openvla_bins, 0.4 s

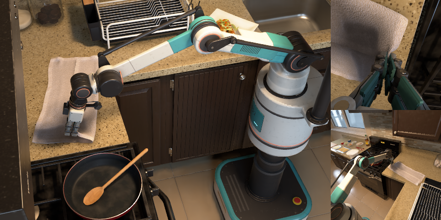R -371 81 1893, -28 66 69, 10 74 -67, 4. Camera 2446, 1 -67 -74

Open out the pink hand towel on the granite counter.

132 125 126 124 139 137 4
